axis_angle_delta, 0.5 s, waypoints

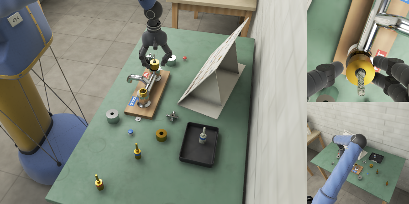R 762 6 116, 0 0 -100, -98 -19 0, 46, tips 0 -35 176, 15 34 178, -15 33 178. Base. Camera 977 -978 894, -16 68 -72, 98 20 -3

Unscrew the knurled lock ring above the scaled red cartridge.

position: -0.1 -0.2 0.0; rotation: 0.01 0.00 -1.00 56.9; gripper: 4.6; thumb: 0.0 0.0 0.0; index: 0.0 0.0 0.0; middle: 0.0 0.0 0.0
base: 0.0 0.0 0.0
